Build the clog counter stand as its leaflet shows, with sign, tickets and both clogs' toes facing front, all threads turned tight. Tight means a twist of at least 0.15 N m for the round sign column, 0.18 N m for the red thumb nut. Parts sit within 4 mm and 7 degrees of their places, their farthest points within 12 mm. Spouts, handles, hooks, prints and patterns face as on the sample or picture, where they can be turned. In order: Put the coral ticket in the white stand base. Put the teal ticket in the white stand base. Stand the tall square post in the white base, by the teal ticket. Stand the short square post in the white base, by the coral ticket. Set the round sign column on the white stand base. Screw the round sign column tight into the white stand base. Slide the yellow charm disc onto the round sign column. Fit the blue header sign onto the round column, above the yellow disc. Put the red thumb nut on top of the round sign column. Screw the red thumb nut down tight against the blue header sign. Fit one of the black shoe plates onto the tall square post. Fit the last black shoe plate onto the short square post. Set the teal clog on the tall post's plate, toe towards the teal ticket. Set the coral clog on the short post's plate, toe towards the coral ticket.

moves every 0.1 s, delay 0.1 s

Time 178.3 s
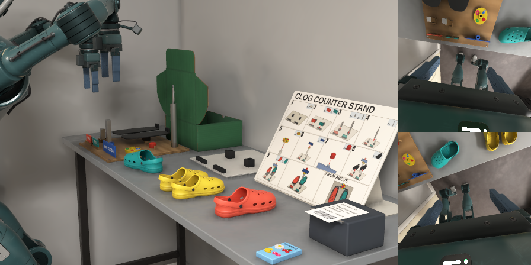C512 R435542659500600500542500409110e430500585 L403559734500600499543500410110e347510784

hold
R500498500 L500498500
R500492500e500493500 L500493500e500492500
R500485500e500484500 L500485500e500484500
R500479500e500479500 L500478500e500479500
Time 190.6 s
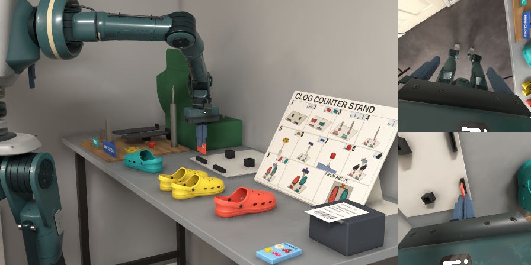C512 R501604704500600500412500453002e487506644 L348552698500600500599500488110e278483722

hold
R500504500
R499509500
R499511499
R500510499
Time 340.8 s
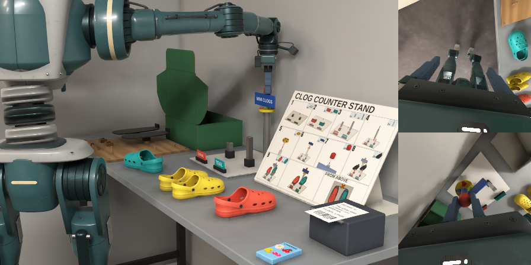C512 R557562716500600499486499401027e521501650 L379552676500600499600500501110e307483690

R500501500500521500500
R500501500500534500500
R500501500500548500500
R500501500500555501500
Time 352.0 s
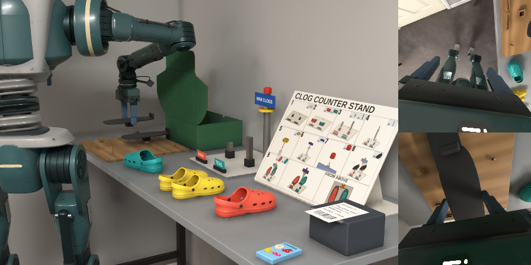C512 R433594755500600502550501414077e485513711 L357552715500600499600500501110e284483729

R496497438e518496474
R496498452e513498480
R498500469
R499500487
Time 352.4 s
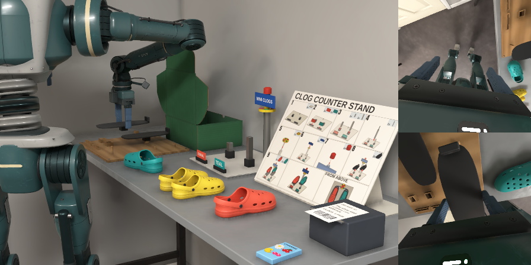C512 R431593731500600501550500413077e493511699 L357552714500600499600500501110e284483729

hold
hold
hold
B500500496
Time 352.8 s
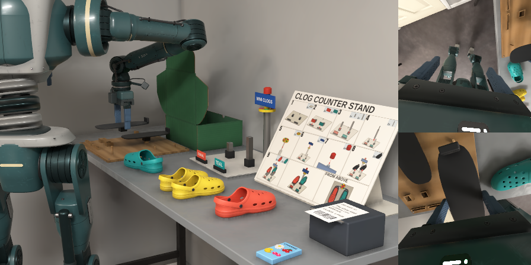C512 R431593730500600500550500413077e494511698 L357552715500600499600500501110e285483729

B500500484
B500500468
B499500452
B499500441
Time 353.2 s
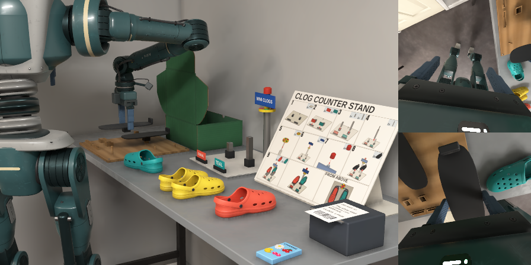C512 R436593726500600500545500410077e496511692 L361552715500600499600500495110e288483733

B499500434
B499500432
B499500435
B500499443
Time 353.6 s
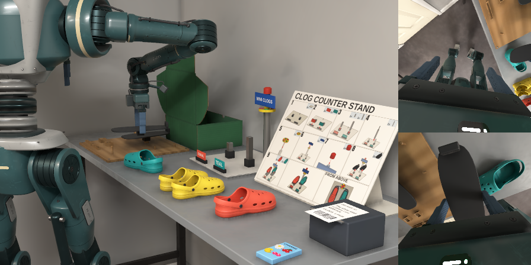C512 R450593710500600500526500403077e503511667 L375552715500600499597500475110e306483746

B500499455
B500500470
B500500486
hold
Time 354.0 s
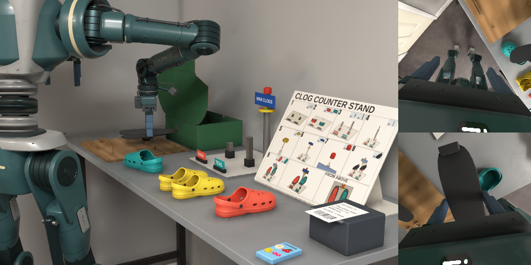C512 R458593700500600500514500401077e504511648 L383552714499600500593500464110e321483754

hold
hold
hold
R511498501500498500500
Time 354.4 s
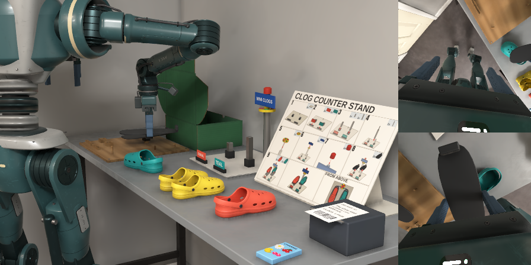C512 R458593700500600500514500401077e504511648 L383552714500600500593500464110e321483754

R525496502500496500500
R540494503500494500500
R551493504500492500500
R558492505500491500500
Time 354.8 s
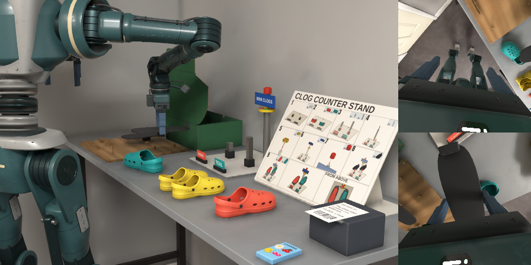C512 R470591701500600500521500402077e505509642 L383552714500600500593500464110e321483754

R561492504500491499500
R562491504500490499500
R561491505500490499500
R559491505501490500500
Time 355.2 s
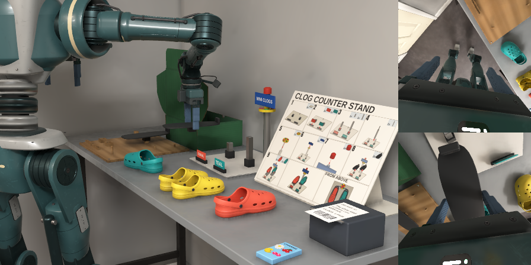C512 R496587703500600500535500406077e505507634 L383552714500600500593500464110e321483754

R556492504500491500500
R545494503500493499500e501496507
R531495503500494499500
R516497502
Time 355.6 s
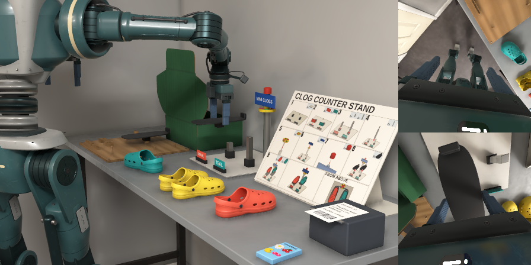C512 R518585705500600500545500411077e505506635 L383552714500600500593500464110e321483754

hold
hold
hold
hold
R505500496
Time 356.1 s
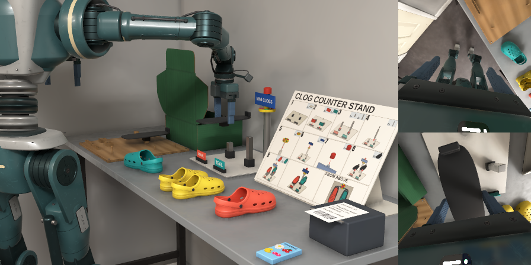C512 R520584706500600500547500412077e505506636 L383552714500600500593500464110e321483754

R510501491
R517502485
R522503481
R525503479
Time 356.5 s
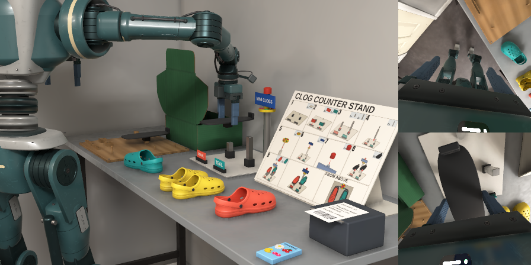C512 R524585702500600500547500412077e505506634 L383552714500600500593500464110e321483754

R525503478
R525503478
R524503480499500499500
R517505486
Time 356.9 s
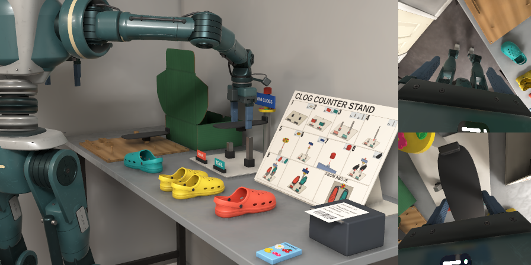C512 R535586693500600500547500412077e505506629 L383552714500600500593500464110e321483754

R509508492
R504510496
R501509499
R500506500
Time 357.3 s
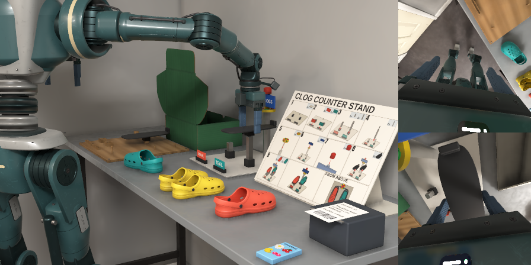C512 R540589689501600499547499412077e505507629 L383552714500600500593500464110e321483754

hold
hold
R500506500
R500511500
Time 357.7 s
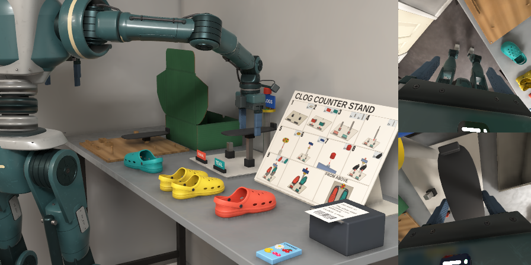C512 R540591689501600499547499412077e505507629 L383552714500600500593500464110e321483754

R500514500
R500515500
R500511500
hold
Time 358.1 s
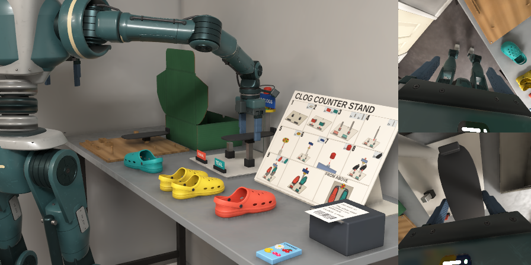C512 R540595689501600499547499412077e505508631 L383552714500600500593500464110e321483754

hold
R500504500
R500501500500500500513
hold
hold
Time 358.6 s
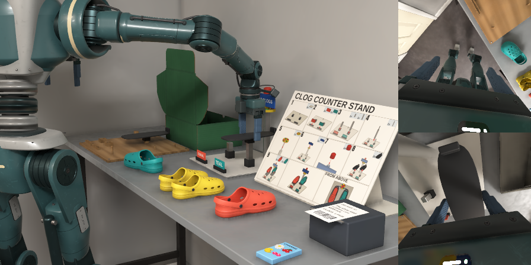C512 R540595689501600499547499412082e505508631 L383553714500600500593500464110e321483754

R500499500
hold
hold
hold
R496488501
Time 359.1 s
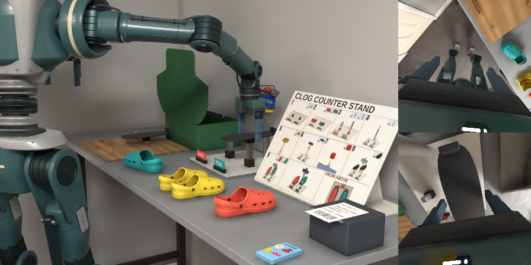C512 R540595689501600499547499412090e505508631 L383552714500600500593500464110e321483754

R489478503
R471480509
R452489516501500501500
R441494519
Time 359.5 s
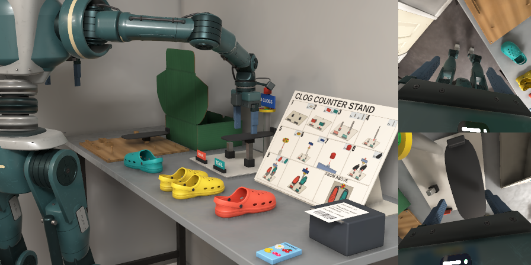C512 R534588690501600499547499412090e505507627 L383552714500600500593500464110e321483754

R439496520e501497503
R439498521500499501500e502498513
R442500525e503499523
R450504535e503502536
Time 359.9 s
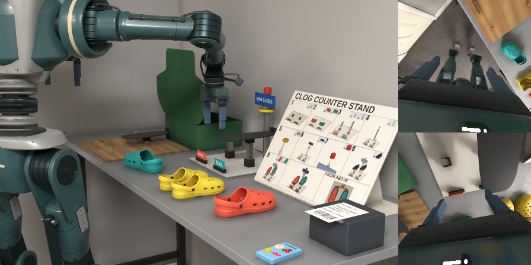C512 R509586699500600500547500412090e505506628 L383552714500600500593500464110e321483754

R458507546e500507552
R462509551e496509559
R462511552500499500500
R463510552500499500500
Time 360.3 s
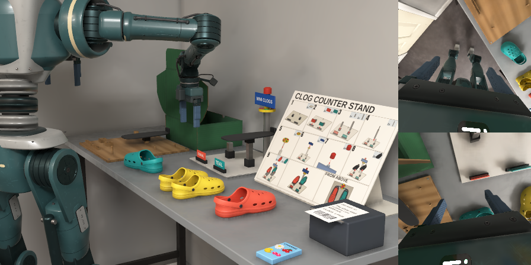C512 R489589717500600500548500412090e505508648 L383552714500600500593500464110e322482754

R463509552
R463510551
R463509552501499500500
R463509552
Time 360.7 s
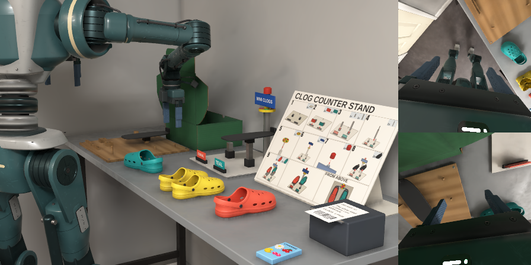C512 R473593739500600500548500412090e496512673 L383552714500600500593500464110e322483754

R463509552
R463510551
R466511548500499500500
R473511539
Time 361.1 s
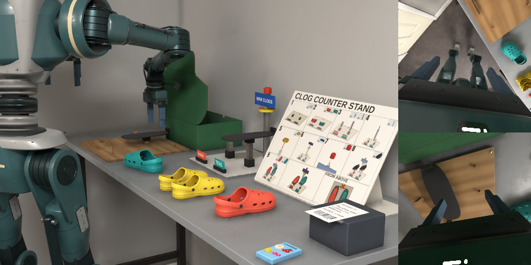C512 R456598761500600500549500413090e479518694 L383552714500600500593500464110e322483754

R481510528501499500500
R492506515
R498502505
R501501500
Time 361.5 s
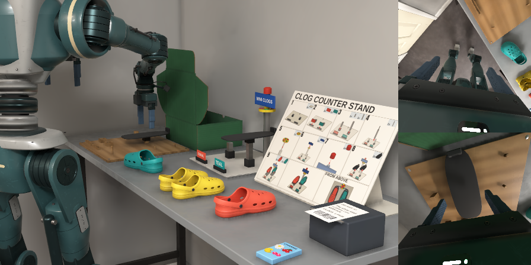C512 R447601773500600500550500413090e462522704 L383552714500600500593500464110e321483754

hold
hold
hold
R500505499
R500510498
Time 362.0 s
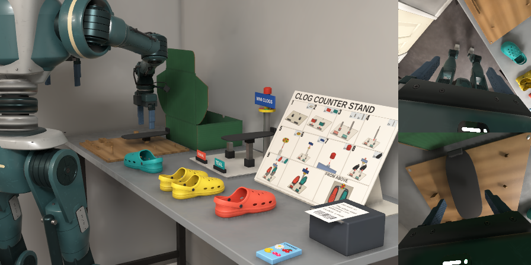C512 R447602773500600500550500413090e463522704 L383552714500600500593500464110e321483754

R500518498
R500521499
R499520499
R500514500
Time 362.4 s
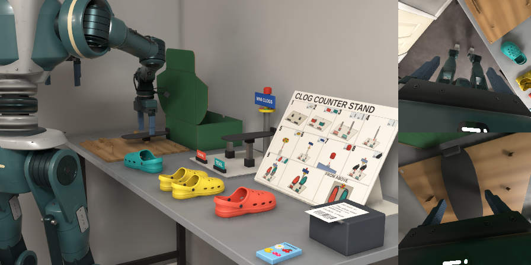C512 R447608772500600500550500413090e460526704 L383552714500600500593500464110e321483754

R500507500
hold
R500500500
R500500500500500499460
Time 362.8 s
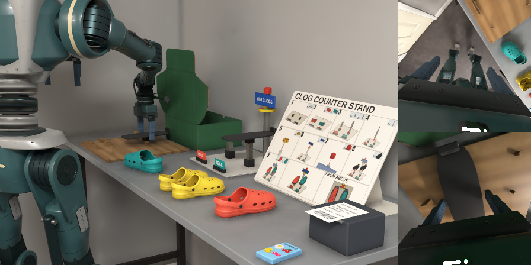C512 R447612772500600500550500413090e458528704 L383552714500600500593500464110e321483754

R500500500500500499460
R500500500500500500460
R500500500500500500460
R500500500500500500490
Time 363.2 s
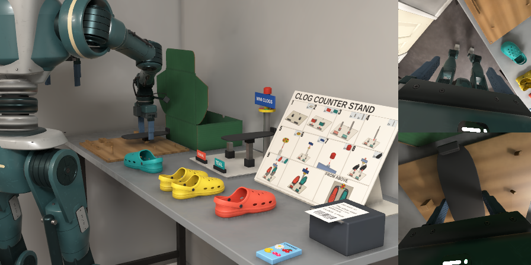C512 R447612772500600500550500413078e458528704 L383552714500600500593500464110e321483754

R500500500500500500490
R500500500500500500490
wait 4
R500485499
R500470496500499500500
R502466483500495500500
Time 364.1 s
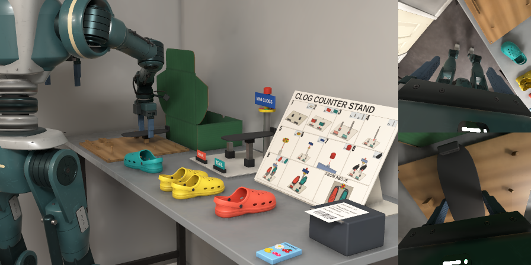C512 R447608772501600500550500414077e460527704 L383552714500600499593500464110e321483754

R503470468500491501500
R504472457499488501500e545477472
R505476446499484500500e545476465
R505480437499481500500
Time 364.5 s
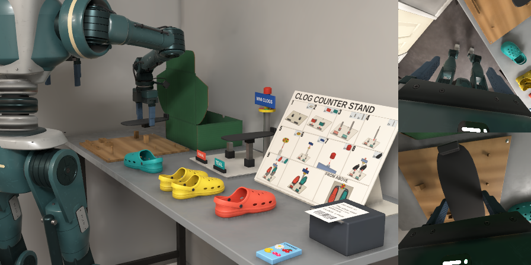C512 R448595758500600501562500422077e477517695 L383552714500600499593500464110e321483754

R505482433499481500500
R505483436499481500500
R504487448499485500500
R503490463499489500500
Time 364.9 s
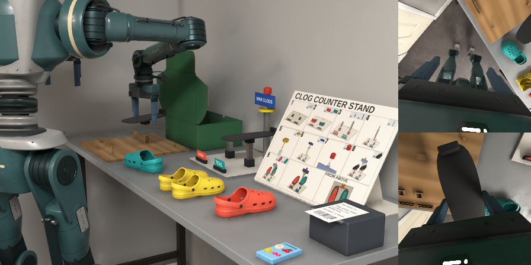C512 R451587731500600501581500442077e494510677 L383552714500600499593500464110e321483754

R501495482499494500500
R500499495
hold
hold
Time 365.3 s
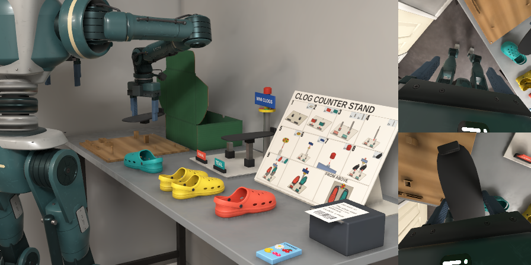C512 R451585724500600500585500448077e498508670 L383552714500600499593500464110e321483754

B500500499
B502500491
B505500478
R501500500 B508499463
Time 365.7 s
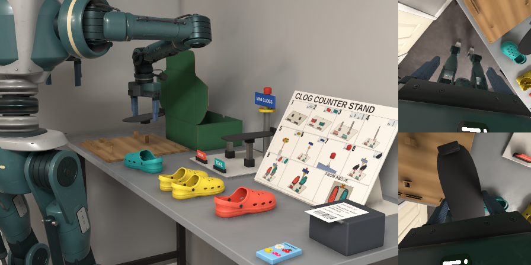C512 R453585723500600500584500446077e498508669 L384552714500600500593500462110e323483755

B510499450
B513499440
B514499433
B515498428
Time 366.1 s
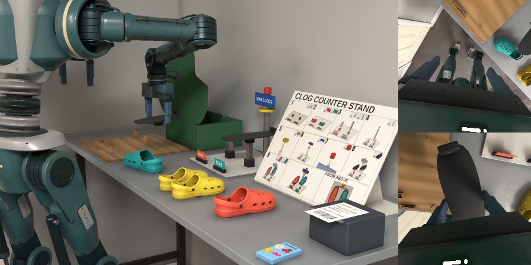C512 R466585713500600500575500434077e502508654 L397552715500600500585500448110e340483764

B515498426
B515498429
B514499435
B512499444
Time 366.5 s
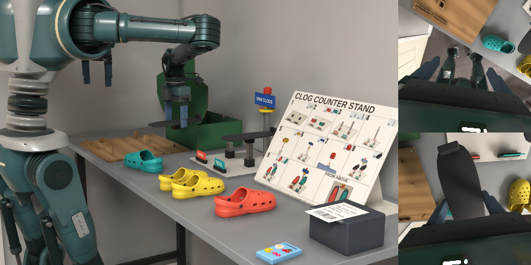C512 R482586697500600500559500419077e504508631 L415552713499600500572500431110e369483774

B509499455
B506499468
B504500483
hold
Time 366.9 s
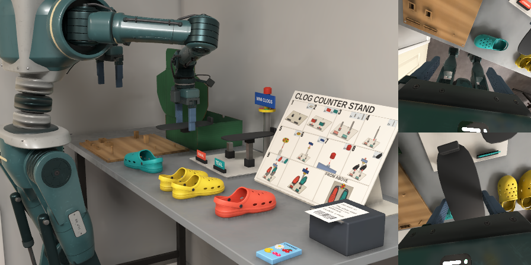C512 R489586686500600500549500413077e503508616 L424552710499600500563500423110e389483776

hold
hold
hold
hold
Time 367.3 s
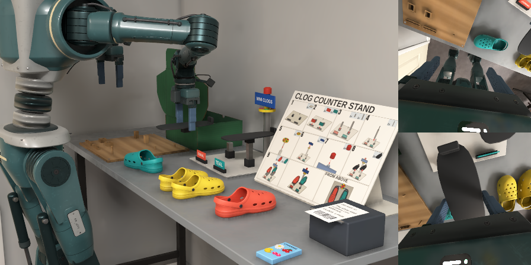C512 R489585686500600500548500413077e503508616 L424552711499600500563500422110e391483776

hold
R511500510
R524500521
R538501533500501500500
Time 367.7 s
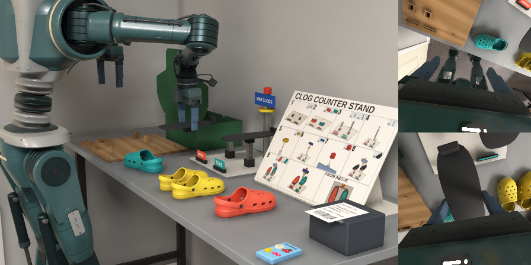C512 R492586689500600500548500413077e503508617 L424552711500600500563500422110e391483776

R548504540
R550511542
R547518540501501499500
R538521533
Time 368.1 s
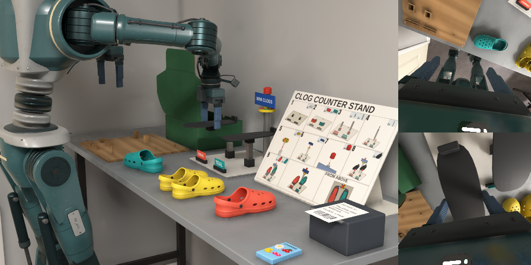C512 R511589705500600499548500412077e502511632 L424552711500600500563500422110e391483776

R528519524
R515512513
R506505504
R501501500
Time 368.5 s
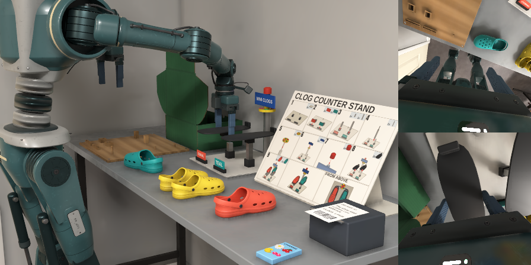C512 R521596714500600500547500412077e498517646 L424552711499600500563500422110e391483776

hold
R500500500
R505503503
R510507506499501501500
R510511506
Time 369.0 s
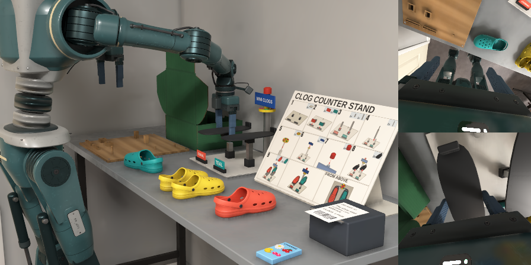C512 R522596715501600500547500412077e497517647 L424552711499600500563500422110e391483776

R508513505
R505512503500500499500
R502510501
R500506500
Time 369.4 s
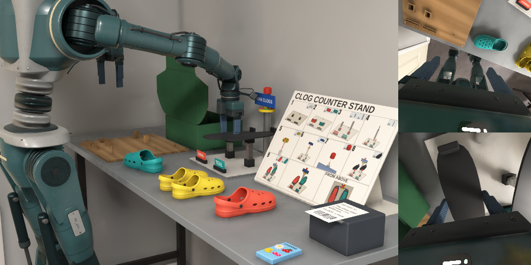C512 R525601717500600499546499411077e494521654 L424552711499600500563500422110e391483776

R500503500
hold
hold
R500506500
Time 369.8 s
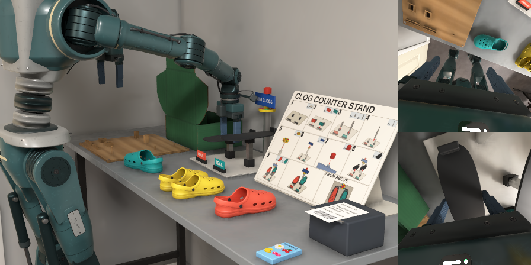C512 R525603717500600499546499411077e493522654 L424552711500600500563500422110e391483776

R500511500
R500515500
R500515500
R500511500
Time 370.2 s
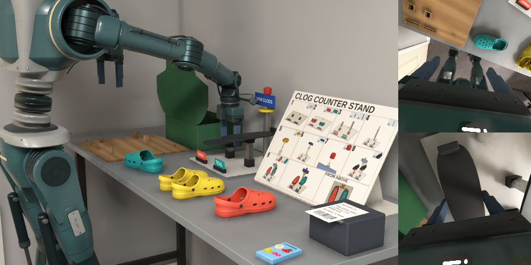C512 R525607717500600499546499411077e492524656 L424552711500600500563500422110e391483776

hold
hold
hold
R500504499
R500501500500500500513
